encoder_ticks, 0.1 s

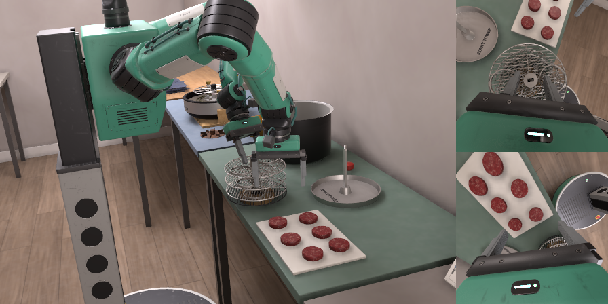R joints -41 118 12 132 83 -53 -8, 389 -371 141, 0 -1 -100, -91 41 -1, 110. L joints 107 -2 -128 118 41 -26 -107, 389 -155 135, 11 -56 -82, -98 -18 -1, 50. Torso joints 688. Base. Camera -40 -1515 677, 23 91 -34, 96 -28 -8
1576,3385,2190,3552,2995,1444,1954,110,3268,2031,588,3387,2518,1751,831,50,688,0,0,2048

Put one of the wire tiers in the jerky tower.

1577,3385,2189,3553,2995,1444,1954,110,3267,2030,587,3385,2520,1755,831,10,689,0,0,2048
